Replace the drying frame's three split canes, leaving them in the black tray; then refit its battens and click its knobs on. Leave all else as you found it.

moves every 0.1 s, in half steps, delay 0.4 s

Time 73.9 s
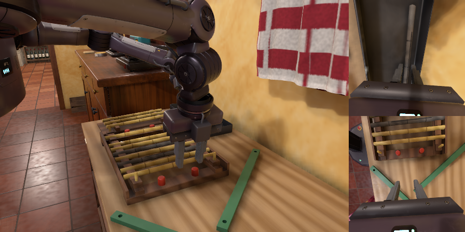C520 R510568373492598518591499541037e459483313 L530597524546587520580450534022e429507505

hold
hold
hold
hold
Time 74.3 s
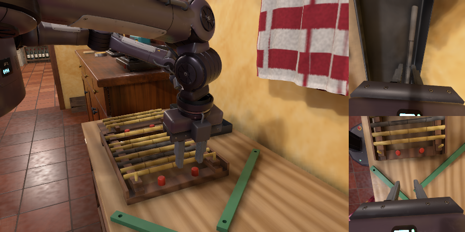C520 R510568373492598518591499541037e459483313 L530597524546587520580450534022e429507505

L485480495500502500500e495482508
L469458491500504500503e478458532
Re505502507 L444440489504512505500e464448546
L422438491509522514500e452442548
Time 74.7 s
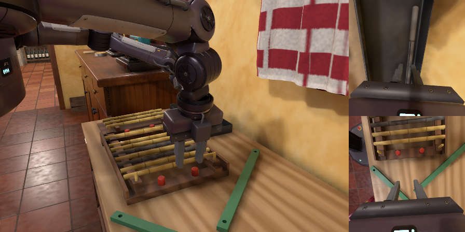C520 R510568373492598518591499541037e459483313 L530597524546587520580450534022e429507505

L409456496512534521500
L403482503513544527500e450474538
L404496506513550527500e455488534
L407500508510552526500
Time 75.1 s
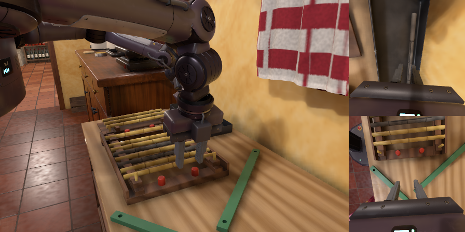C520 R510568373492598518591499541037e459483313 L524590522545587519582451530022e423498513

L407502508510552526500
L407502508508554527500
L407500508505554526500e459502522
L408500507504552522500
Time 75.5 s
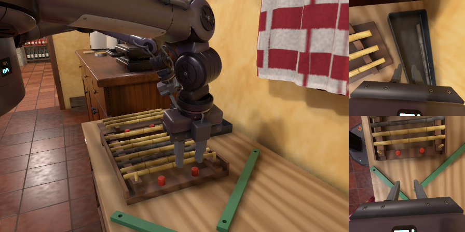C520 R509568373492598518591499541037e459483313 L503583522535592515594465498025e410490522

L407502508502554523500e456506519
L408500507500554522500e459504516
L411498508499554520500e460500513
L415498507499550520500e466500511
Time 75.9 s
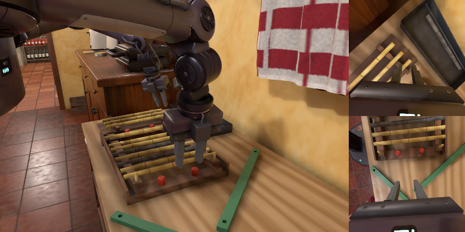C520 R509568373492598518591499541037e459483313 L483584523522597509589484458025e400488528

L431504505497540516500
L454506503497530510500
L471508502498518507500
L485506501
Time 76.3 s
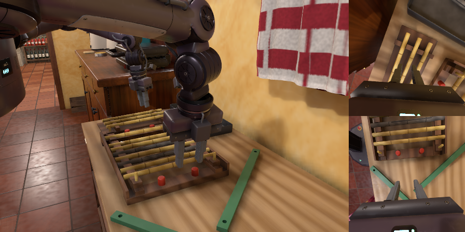C520 R509568374492598518591499541037e459484313 L463584525509600504566497425025e388488532

L493504498501502502500
hold
hold
hold
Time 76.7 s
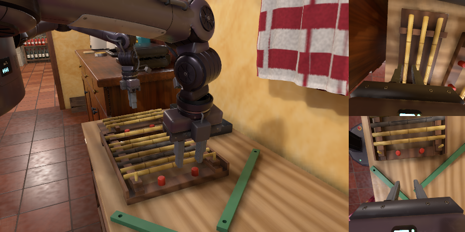C520 R509568374492598518591499541037e459483313 L452586526501600501546500411025e383489534

L499514498497498499500
L501532497
L499538498e515520499
L500534500500500500475e511522500
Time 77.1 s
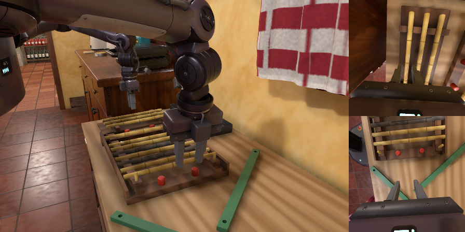C520 R509568374492598518591499541037e459483313 L451586526500600501546501411025e383489534

L500524500e514510497
L497514499e508504499
L499504498
hold
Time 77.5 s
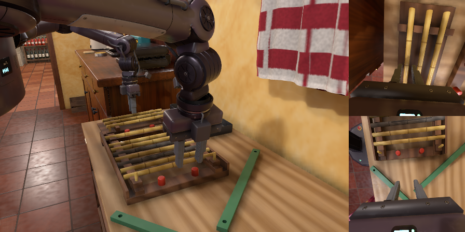C520 R509568374492598518591499541037e459483313 L451592526500600500546500411025e384492534

hold
hold
hold
hold
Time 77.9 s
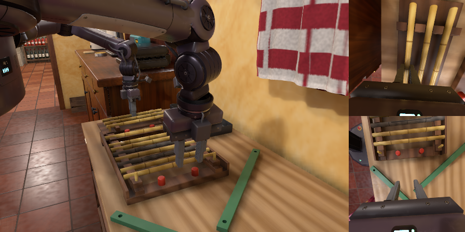C520 R509568374492598518591499542037e459483313 L451596526500600500546500411013e385494534

L499480496
L500456494
L504430477
L513420455
L521438432500502500500
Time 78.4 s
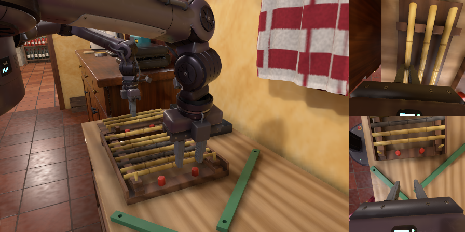C520 R509568374492598518591499541037e459483313 L451596526500600500546500411013e385494534

L529466412e553478482
L533486400501502502500e571476473
L535494399
L533498400500502500500
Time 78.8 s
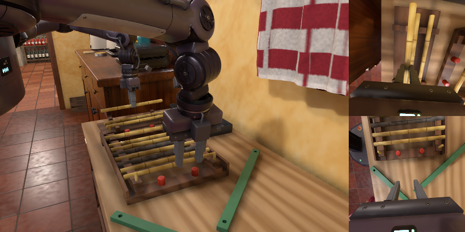C520 R509568374492598518591499541037e459483313 L454581519501600500546499411013e384490534

L532500398499504498500
L532500398e576486452
L533500400500502500500e577480443
L532500404500502500500e575490437
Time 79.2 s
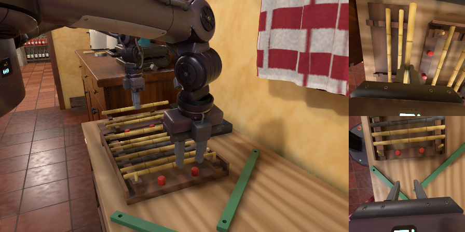C520 R510568374492598518591499541037e459484313 L462578497500600500545501411013e397486529

L528506410500502500500e565502441
L519514437e546508457
L509520469
L503518490
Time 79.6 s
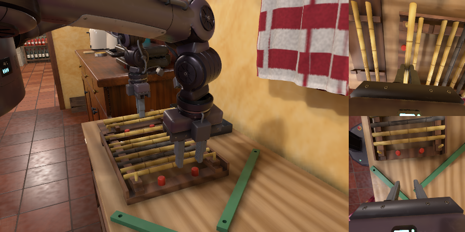C520 R509568373492598518591499541037e459483313 L469579475500600501543501410013e413483519

L497512499
L498506501
hold
hold
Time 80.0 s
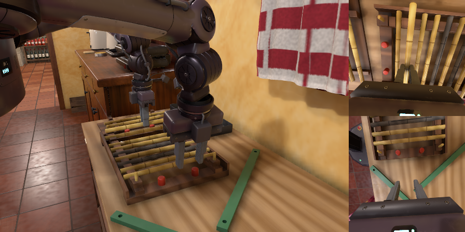C520 R510568373492598518591499541037e459483313 L474582463500600501542501409013e423484510

hold
hold
hold
L497498503
hold
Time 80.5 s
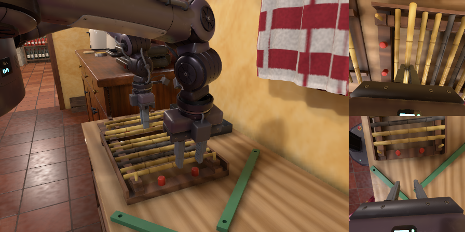C520 R510568373492598518591499541037e459483313 L474584463500600501542501409013e424485509

hold
L498500501
hold
L498502501
L498512501
L500524500498502501500
L500530500
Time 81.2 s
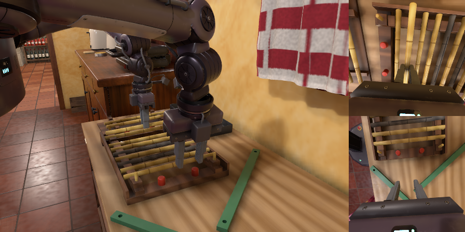C520 R510568373492598518591499541037e459483313 L474584463500600501542501409013e424485510

L498528501499500498512
L496520500
L496512501
L498506501
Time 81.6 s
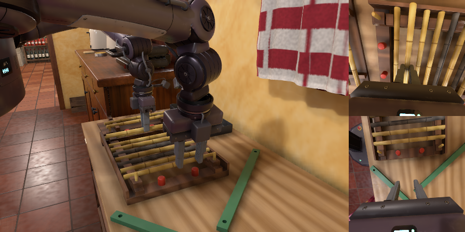C520 R509568373492598518591499541037e459483313 L474588463499600500542500409013e424487509

hold
hold
hold
hold
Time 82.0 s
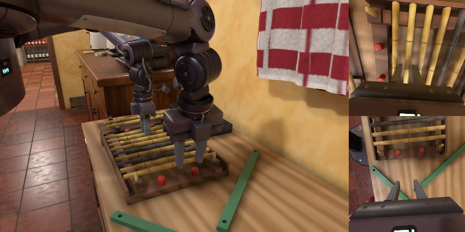C520 R509568373492598518591499541037e459483313 L474592463500600500542500409025e425490509

hold
L498476501
L500454496
L511446472
L522452445
L532470421e545486432
L537490411
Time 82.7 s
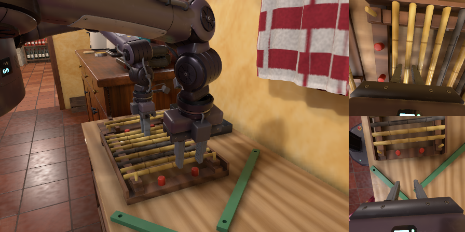C520 R510568373492598518591499541037e459483313 L474590463500600500542500409025e425489509

L530502427502500499500
L519504450
L508506476
L500508496
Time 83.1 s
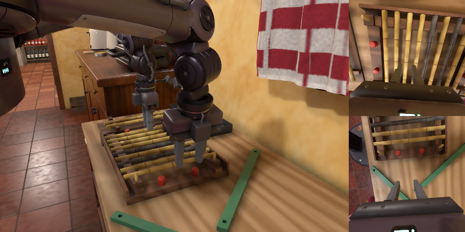C520 R509568373492598518591499541037e459483313 L479581452500600500542500409025e430485501

L499508503
hold
hold
L496498501
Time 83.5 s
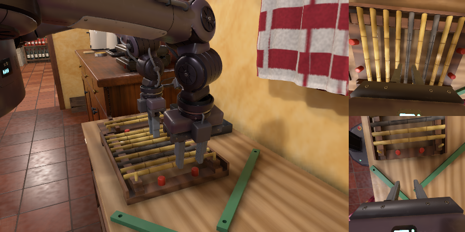C520 R510568373492598518591499541037e459483313 L484582440500600501542501409025e436486490

L496500501
L498514501
L498530501498498501500
L498536501
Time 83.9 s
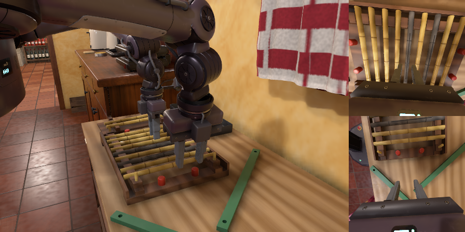C520 R510568373492598518591499542037e459483313 L484583440500600501542501409025e436487490

L498534501500500500475
L498524501
L498512501
hold
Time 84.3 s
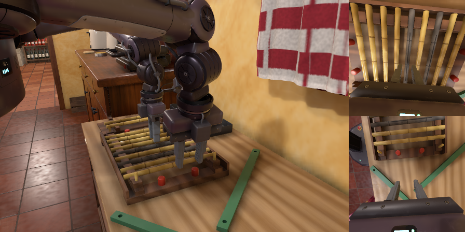C520 R509568373492598518591499541037e459483313 L484586440500600500542500409025e437489490

L498500501
hold
hold
hold
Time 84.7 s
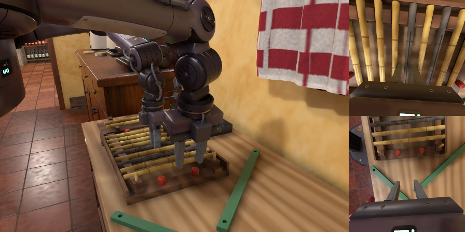C520 R510568373492598518591499541037e459483313 L484592440500600500542500409025e438492489

hold
L496482501
L497462503
L502450512499494498500
L510448526500484496500
L524462553503468490500
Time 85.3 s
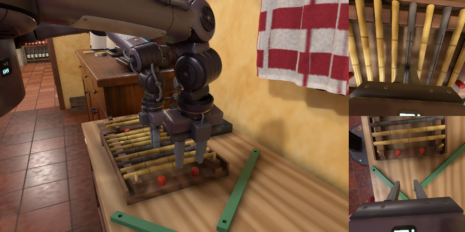C520 R510568373492598518591499541037e459483313 L484592440500600500542500409013e438492489

L536478578504454488500e483490530
L540488588501448487500
L540490590501448485500
L540494590502448482500
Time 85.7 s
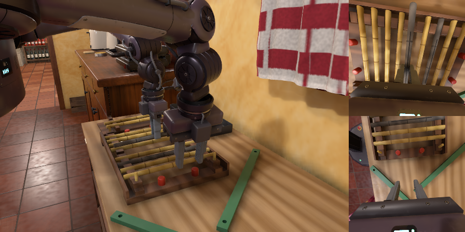C520 R509568373492598518591499541037e459483313 L486583443502600500548500412013e435487492

L542494587499448481500
L541496585497450482500
L542496587495450482500
L540498590495450481500
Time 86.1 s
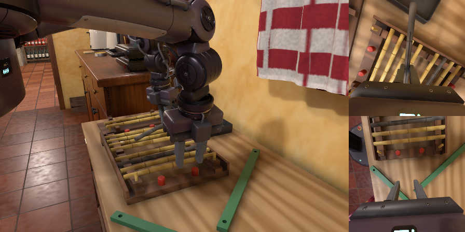C520 R510568373492598518591499541037e459483313 L494579461511599504576495436013e431486500

L540498588494450479500
L540498588492450479500e490514514
L542500587490452478500e492514512
L539506581490454478500
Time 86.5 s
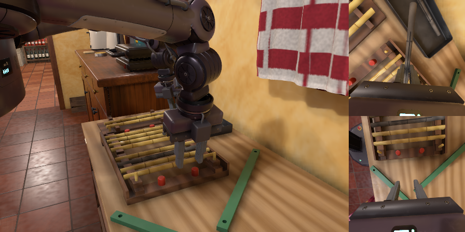C520 R510568373492598518591499541037e459483313 L504578480521597509594482471013e426489507

L534512577490456480500
L526514557492468486500
L515518535495482491500
L506516517498490494500
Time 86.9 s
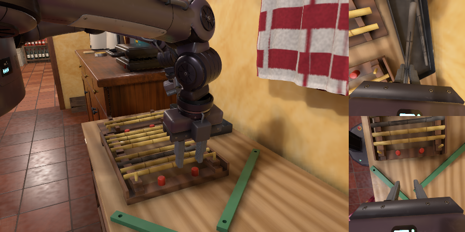C520 R510568373492598518591499541037e459483313 L514579500532594514594467509013e423492512

L500510506
L498504501
hold
hold
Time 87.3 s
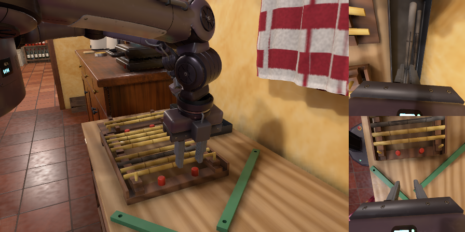C520 R510568374492598518591499541037e459483313 L520582513538591517584458534013e422497513

hold
hold
hold
L497498497
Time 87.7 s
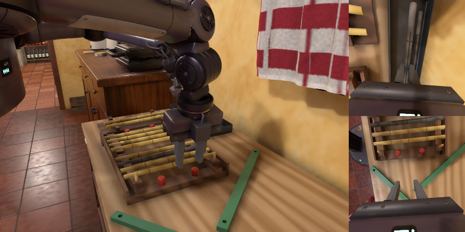C520 R510568373492598518591499541037e459483313 L520584514539591517583458535013e422498513

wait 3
L505512502
L513526506
L519540510499500498500
L521544511
L517538511
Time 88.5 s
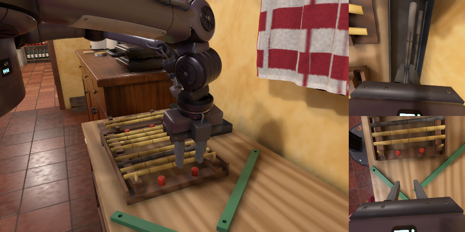C520 R510568373492598518591499541037e459483313 L520584514539591517583458535013e422498513

L513528506500500500510
L508518503500500500509
L503508503
hold
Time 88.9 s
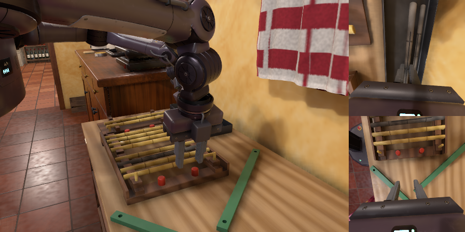C520 R510568373492598518591499541037e459483313 L525593516539590517583457536013e426504508

hold
hold
hold
hold
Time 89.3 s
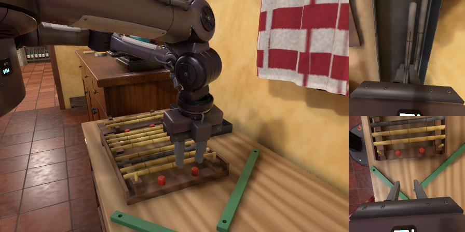C520 R510568373492598518591499541037e459483313 L527597517539591517583458536021e429508504

hold
hold
hold
hold
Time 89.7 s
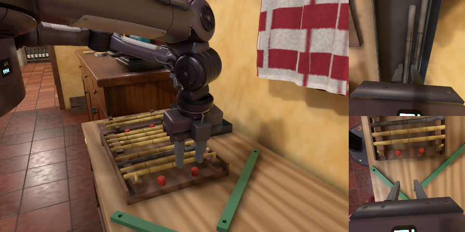C520 R510568373492598518591499541037e459483313 L527597517539591517583458536022e429508504

hold
hold
L488480496500502500500
L473458491500504500503
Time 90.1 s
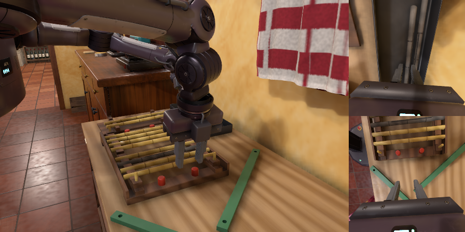C520 R510568373492598518591499541037e459483313 L527597517539591517583458536022e429508504

L452438491502510506500
Re505502507 L432430489506520511500e460444547
L418446493510536515500
L408472501512546521500
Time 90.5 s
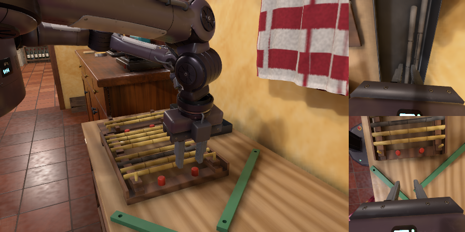C520 R510568373492598518591499541037e459483313 L527596517539591517583458535022e428506505

L410492504511552524500
L412500504509554524500
L412502505509554522500
L414500505506554521500
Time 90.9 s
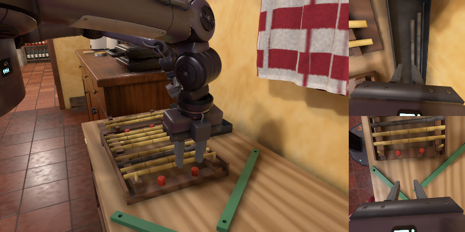C520 R509568373492598518591499542037e459483313 L513583515536592515591462519025e418495517

L414500505506554521500e468480517
L413500503503556520500
L413500503503556520500
L414500505501554519500
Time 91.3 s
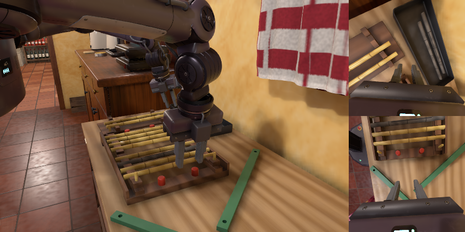C520 R510568374492598518591499541037e459484313 L494582515524596510595478478025e408491524

L418502503498554518500
L422504504497552516500
L439510504498540511500
L456514502497528510500
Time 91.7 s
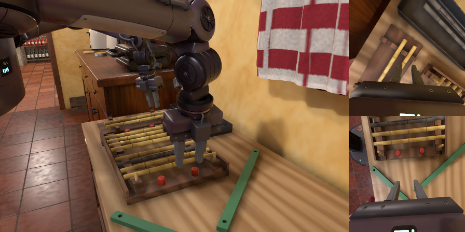C520 R509568374492598518591499541037e459483313 L475582516513599506579493439025e398487529

L475514501498516505500
L489512500501506502500
hold
hold
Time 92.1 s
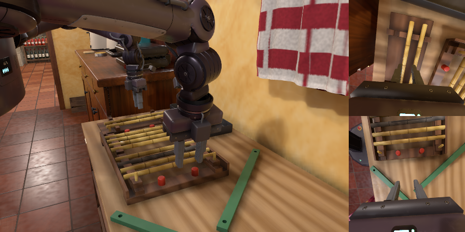C520 R509568374492598518591499541037e459483313 L459584517503600501552500415025e390487532

hold
hold
hold
L499500498
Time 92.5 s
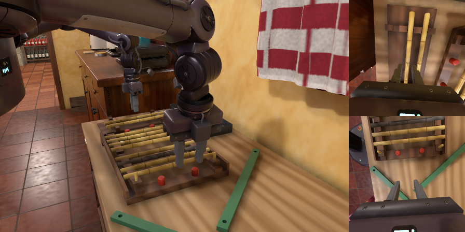C520 R509568374492598518591499541037e459483313 L456586517500600501546501411025e389488532

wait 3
L499514498498500501500
L501530497
L499536498
L499534498500498500475
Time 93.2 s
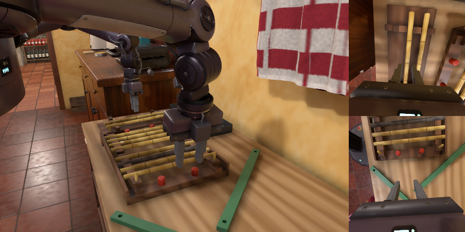C520 R509568374492598518591499541037e459483313 L456586517500600501546501411025e389488532

L497526499
L497514499
hold
hold
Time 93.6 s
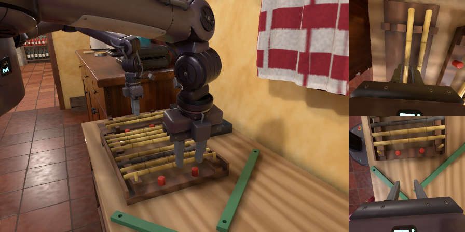C520 R509568374492598518591499541037e459483313 L456592517500600500546500411025e391490532

L500498500
hold
hold
hold
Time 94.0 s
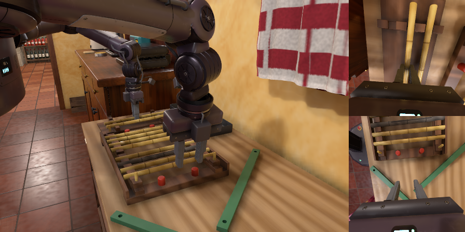C520 R509568374492598518591499541037e459483313 L456596517499600500546500411013e392492532

L499478498
L502454493
L505430474
L512422453500502500500
L524440427
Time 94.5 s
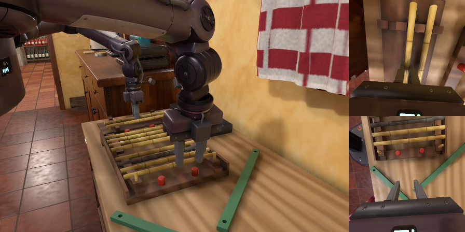C520 R509568374492598518591499541037e459483313 L456596517499600500546500411013e392492532

L532468409
L533488402501502502500
L535498399
L534500397499502498500
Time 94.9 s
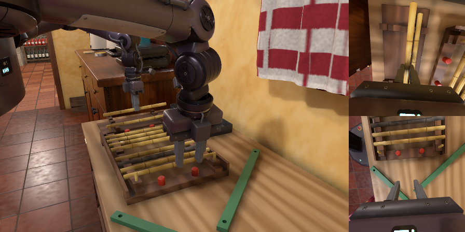C520 R509568374492598518591499542037e459483313 L458583512500600500546500411013e391487531

L534498397499502498500e574496446
L535498399e572492441
L535498399500502500500e570484431
L535500399e567486423
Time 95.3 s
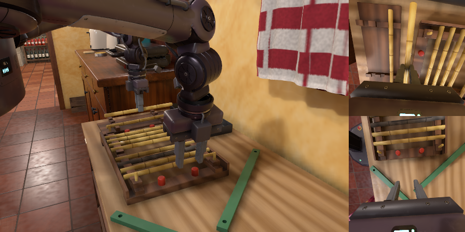C520 R510568374492598518591500541037e459483313 L466579490499600501545501411013e406485525

L535500401500502500500e561498423
L532504404e554508424
L530508410499502498500
L523514431
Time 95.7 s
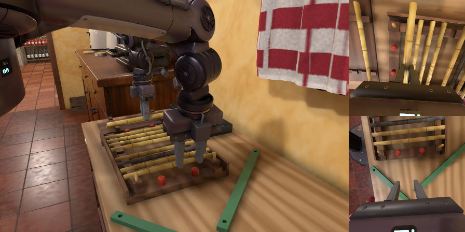C520 R509568373492598518591499541037e459483313 L474579468499600500544501410013e421483512

L514518458
L506516481
L500512496
hold
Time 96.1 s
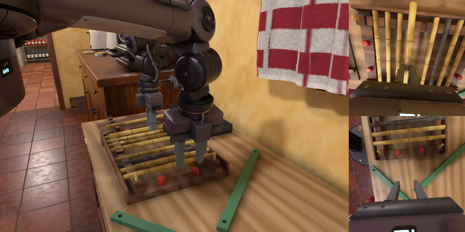C520 R510568373492598518591499541037e459484313 L482580446499600501543501409013e433484495

hold
hold
hold
hold
